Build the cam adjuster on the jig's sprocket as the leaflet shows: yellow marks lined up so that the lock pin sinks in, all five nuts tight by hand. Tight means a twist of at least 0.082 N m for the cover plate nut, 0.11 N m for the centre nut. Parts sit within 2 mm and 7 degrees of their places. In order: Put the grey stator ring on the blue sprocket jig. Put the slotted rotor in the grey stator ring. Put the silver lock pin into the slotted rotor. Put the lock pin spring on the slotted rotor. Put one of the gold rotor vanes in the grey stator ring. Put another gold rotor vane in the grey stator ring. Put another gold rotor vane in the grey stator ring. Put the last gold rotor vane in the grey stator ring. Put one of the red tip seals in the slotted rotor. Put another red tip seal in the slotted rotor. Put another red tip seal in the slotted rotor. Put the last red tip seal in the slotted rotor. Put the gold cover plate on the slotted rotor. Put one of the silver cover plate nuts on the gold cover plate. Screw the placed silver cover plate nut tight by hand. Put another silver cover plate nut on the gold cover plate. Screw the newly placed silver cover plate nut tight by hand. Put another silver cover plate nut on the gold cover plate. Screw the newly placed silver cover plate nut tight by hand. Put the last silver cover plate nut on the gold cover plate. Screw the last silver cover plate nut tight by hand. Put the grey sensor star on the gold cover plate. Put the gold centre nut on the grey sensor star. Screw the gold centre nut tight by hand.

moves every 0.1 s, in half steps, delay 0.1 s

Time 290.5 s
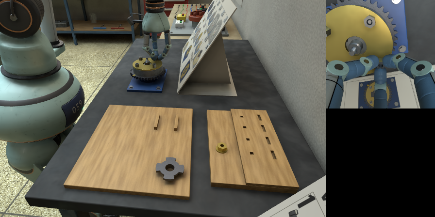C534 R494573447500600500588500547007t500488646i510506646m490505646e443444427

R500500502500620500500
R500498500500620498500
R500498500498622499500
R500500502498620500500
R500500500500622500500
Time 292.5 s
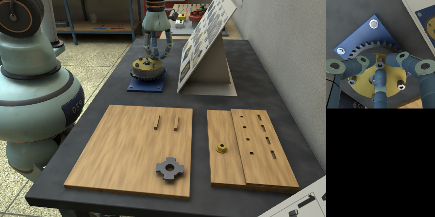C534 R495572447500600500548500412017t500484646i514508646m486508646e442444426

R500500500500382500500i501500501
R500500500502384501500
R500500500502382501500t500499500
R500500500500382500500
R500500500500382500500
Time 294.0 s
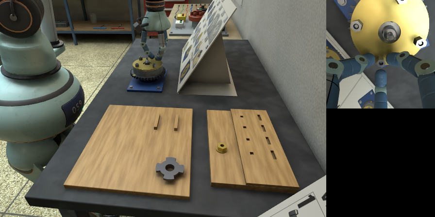C534 R495572447500600500450500586019t500482646i515509647m485509646e442444427

R498504499500388500500t500504501i495498500m503498501
R500504498500416500500
R500502500500448500500t500505500i495497500m504498500
R500500500500476500500t500506500i495497500m505497500
Rt500506500i499499500m505497500
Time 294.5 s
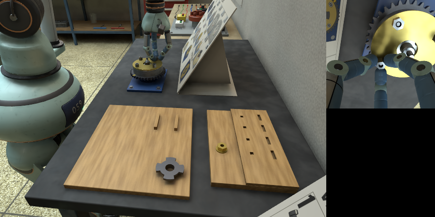C534 R494573447500600500404500527011t500487647i512507647m488507647e443444427

Rt500502499i497498498m501499499
Rt500505496i492495495m506496495
R500500500500508500500t500508495i487492493m510494493
R500500500500550500500i488493493
R500500500500596498500i489494494
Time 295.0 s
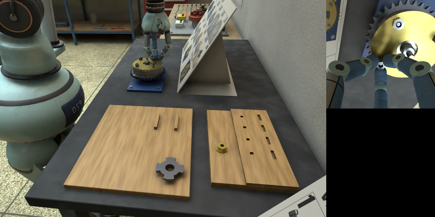C534 R494573447500600500406500533007t500488647i510506647m490506646e443444427

R500500500500616498500t500509496i489493494
R500500500500620500500t500510495i487493493m511494494
R500500500498620500500i486492492m513493493
R500500502498622500500t500511494i486491491m513492492
R500500502500618500500
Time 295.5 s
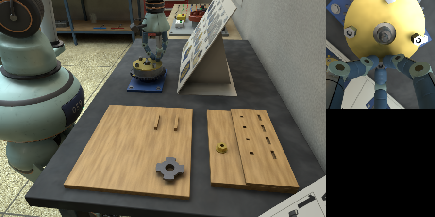C534 R494573447500600500484500599007t500489647i510506647m490506646e443444427

R500500500500622500500m513493492
R500498500498620500500
R500498500498622500500
R500500500500620498500
R500500500500620498500
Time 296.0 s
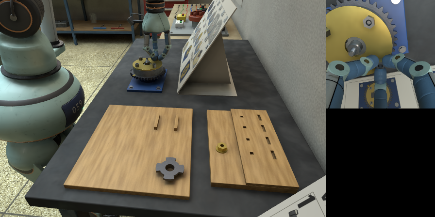C534 R494574447500600500588500548007t500488647i510506647m490506646e443444427

R500498500498622500500
R500498500498618500500
R500498500500620500500
R500498500500622498500
R500498500498620499500
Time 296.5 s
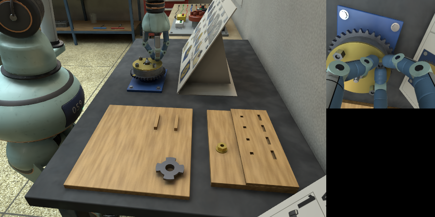C534 R494573447500600500587500450007t500488647i510506647m490506646e443444427

R500498502498620500500
R500498500500620500500
R500498500500620498500
R500498500498618499500
R500498500498620500500t500509496i490494494m510494494
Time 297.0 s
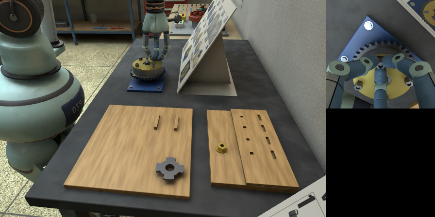C534 R494573447500600500493500400007t500489646i510506647m490506646e443444427

R500498502500620500500t500503498i496498498m503498498
R500496502500606500500t500499500i501500500m499500500
R502494501500524500500t500496500i502501500m497501500
R502494501500434500500t500495500i504502500m496502500
R500498500500390500500i503502499
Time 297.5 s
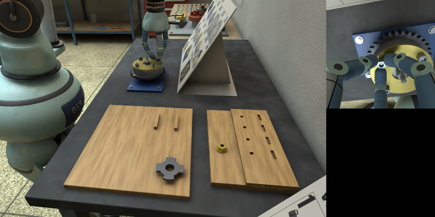C534 R495573447500600500435500424012t500486646i512507647m487507647e443444427

R500500500502382500500
R500500500502380500500
R500500500500382500500
R500500500500382500500
R500500500500382502500
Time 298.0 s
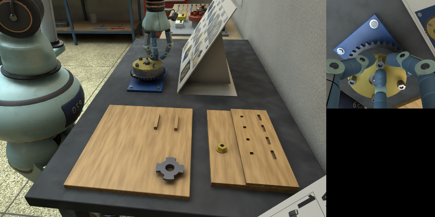C534 R495572448500600500538500407018t500483646i515509646m485509647e442444427

R500500500500384502500
R500500500502384501500t500499500
R500500500502382500500
R500500500502382500500
R500500500500380500500
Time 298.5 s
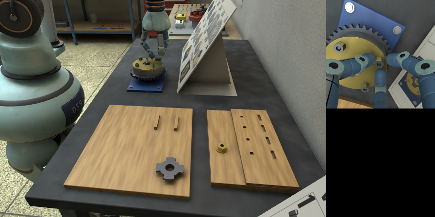C534 R495572448500600500600500491019t500482646i515509646m485509647e442444427

R500500500500384502500
R500500500500384502500
R500500500502382500500
R500500500502384500500
R500500500500380500500
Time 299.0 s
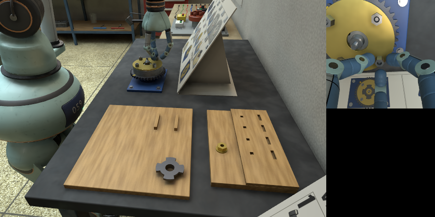C534 R495572448500600500554500584019t500482646i515509646m485509647e442444427

R500500500500384500500
R500500500500384500500
R500502500500382502500
R498502500500384502500
R498504499502384500500
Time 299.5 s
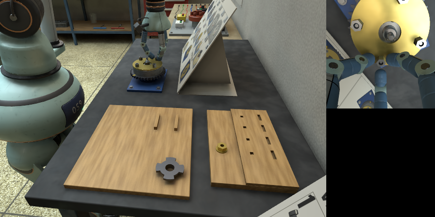C534 R495573448500600500450500587019t500482646i515509646m485509647e443444427

R498504499502386500500t500505500i496497500m504497500
R500502498500414500500
R500500500500448500500t500505500m505497500
R500500500500476500500t500505500i496498500m505498500
R500500500500492500500t500501500i499500500m503499500
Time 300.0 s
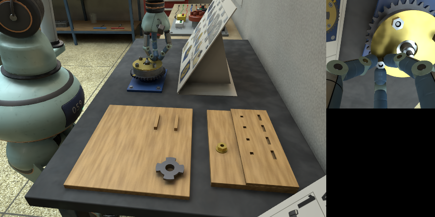C534 R494573447500600500404500527010t500487647i512507647m489506647e443444427

Rt500504498i494497497m506497497
Rt500507496i489494494m511494493
R500502500500508500500t500511494i486491491m514492490
R500500500500550500500m513492491
R500500500500596500500i487492492
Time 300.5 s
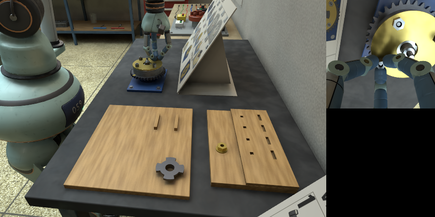C534 R494573447500600500405500533007t500488646i510506646m490505646e443444427

R500500500500618500500i487493492
R500498500498620500500
R500498500498620500500
R500500500498622499500
R500500500500624498500
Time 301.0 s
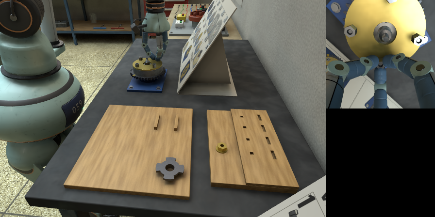C534 R494573447500600500484500599007t500488646i510506646m490505646e443444427

R500498500500620500500
R500498500500620500500
R500500500498620500500
R500498500498622500500
R500498500500620500500
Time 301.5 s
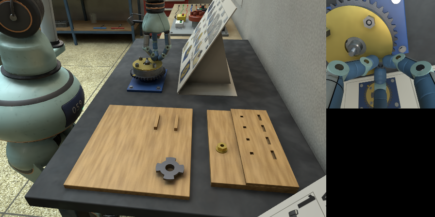C534 R494574447500600500582500557007t500488646i510506646m490505646e443444427

R500498500500622498500
R500498502498620499500
R500498502498622500500
R500498500500620500500
R500498500500620498500i489492493
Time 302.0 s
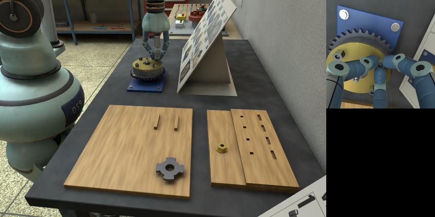C534 R494574447500600500581500441007t500488646i510506646m490505646e443444427

R500498500500620498500
R500498500500622500500
R500498502498622500500
R500498502498620500500
R500498500500622498500t500507496i491494495m510495494
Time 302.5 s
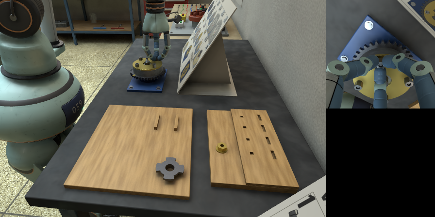C534 R494574447500600500482500402007t500489646i510506646m490505646e443444427

R502498500500622498500t500502499i497498498m503498498
R502496501498610500500t500499500i501500500m499500500
R502496501498570500500t500497500i503501500m497501500
R500498500500528500500t500496500i503502500m497501500
Rm498500499
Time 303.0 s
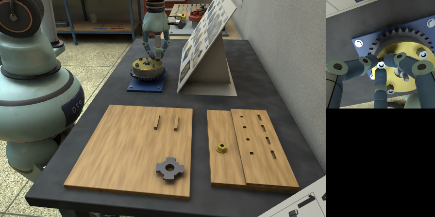C534 R495573447500600500419500441012t500486646i513507646m487507647e443444427

hold
R500500500500492500500t500499500m499501500
R500498500500462500500t500499500i501500500
R500498500500428500500
R500498500500412500500i501501500m499501500
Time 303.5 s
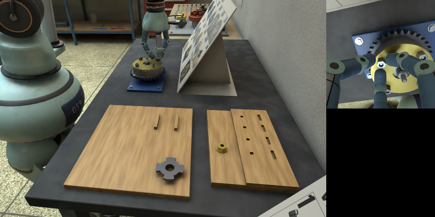C534 R495573447500600500431500428017t500483646i514508647m486508646e443444426

R500500500500408500500t500499500
R500500500502408501500
R500502500502408501500
R498504500500406500500
R498504499500416500500
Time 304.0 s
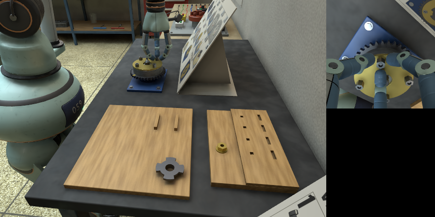C534 R495573447500600500510500400019t500482646i515509647m485509646e443444426

R498504499500446500500
Rt500504500i496497500m504498500
hold
Rt500504500i496497500
Rt500504500i496497500m504498500
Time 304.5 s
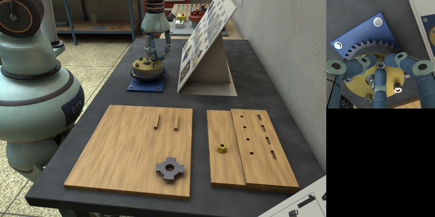C534 R494574447500600500541500409012t500486646i512507647m488507646e443444427

Rt500504500i499500500m504498500
Rt500499500m504498500
Rt500506497i491495495m508496495
Rt500511494i484491490m514492491
R500500500500504500500t500513493i482490489m515491489
R500500500500522500500
R500498500500542500500t500511494i484491490
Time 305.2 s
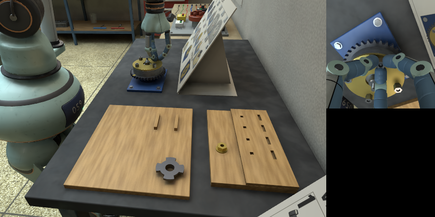C534 R494574447500600500540500408006t500489646i510506646m491506646e443444427

R500498500500550500500m514491491
R500500500500550500500
R500498500500544500500
R500498500500540500500
R500500500500536500500
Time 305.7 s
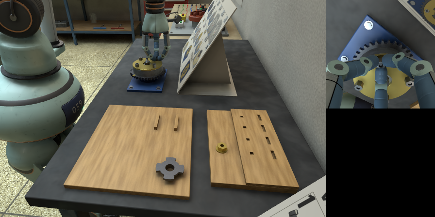C534 R494574447500600500499500400006t500489646i511505646m491506646e443444427

R500500500500534500500
R500500500500532500500
R500500500500528500500t500513493i480493488m514488489
R500500500498524500500t500515492i477493487m515486488
R500500500498522500500t500517490i475492484m517484486
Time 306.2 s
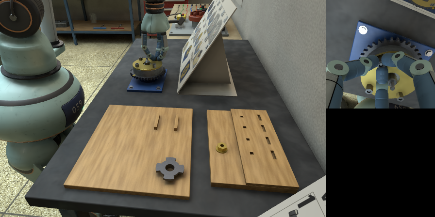C534 R494574447500600501469501405007t500489646i512503646m492507646e443444427

R500500500500522500500
R500500500500520500500m516484486
R500500500500518500500t501516491i474493485m516483486
R500500500500518500500
R500500500500518500500
